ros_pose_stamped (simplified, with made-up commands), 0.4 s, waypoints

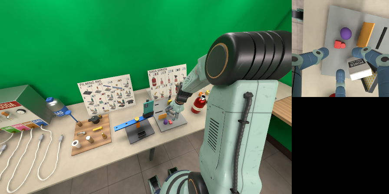R 370 -136 909, 2 8 -100, 95 -30 -1, 48, tips 0 -32 147, 28 16 147, -27 16 146. Base. Head -19 46. Camera 49 184 1520, 66 -23 -72, -32 -95 0
pose: {position: {x: 0.3699, y: -0.1357, z: 0.9095}, orientation: {x: -0.807, y: -0.589, z: -0.030, w: 0.027}}
gripper: {position: 0.0475}
thumb: {thumb_x: 0.0000, thumb_y: -0.0320, thumb_z: 0.1465}
index: {index_x: 0.0277, index_y: 0.0161, index_z: 0.1466}
middle: {middle_x: -0.0271, middle_y: 0.0158, middle_z: 0.1464}
base: {forward: 0.0000, left: 0.0000, turn_left: 0.000}
head: {pan: -0.329, tilt: 0.798}

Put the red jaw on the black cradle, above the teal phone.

pose: {position: {x: 0.3699, y: -0.1383, z: 0.8301}, orientation: {x: -0.864, y: -0.502, z: -0.035, w: 0.024}}
gripper: {position: 0.0479}
thumb: {thumb_x: 0.0000, thumb_y: -0.0316, thumb_z: 0.1467}
index: {index_x: 0.0274, index_y: 0.0159, index_z: 0.1462}
middle: {middle_x: -0.0273, middle_y: 0.0160, middle_z: 0.1465}
